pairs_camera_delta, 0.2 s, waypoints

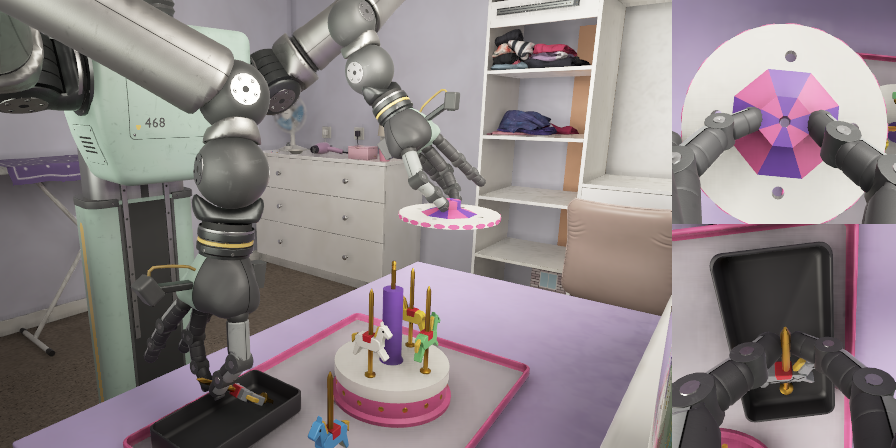R -138 174 547, -13 98 16, -77 -20 61, 1, tips 0 -10 145, 23 90 139, 0 9 147, -23 90 139. L 168 -40 741, 50 86 -11, -58 23 -78, 26, tips 0 23 145, 23 -87 141, 0 -21 146, -23 -77 145. Camera 373, 0 -97 -23

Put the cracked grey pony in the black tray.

R: position x=-11 y=+35 z=-6 rotation rx=+0.2 ry=-0.3 rz=+0.1 grip=-1 thumb thumb_x=+0 thumb_y=+4 thumb_z=-2 index index_x=+0 index_y=-1 index_z=+1 middle middle_x=+0 middle_y=-6 middle_z=-2 ring ring_x=+0 ring_y=-1 ring_z=+1 | L: position x=+0 y=+0 z=+0 rotation rx=-0.1 ry=+0.0 rz=+0.0 grip=-14 thumb thumb_x=+0 thumb_y=-10 thumb_z=-4 index index_x=+0 index_y=-2 index_z=-1 middle middle_x=+0 middle_y=+15 middle_z=-5 ring ring_x=+0 ring_y=+0 ring_z=+0
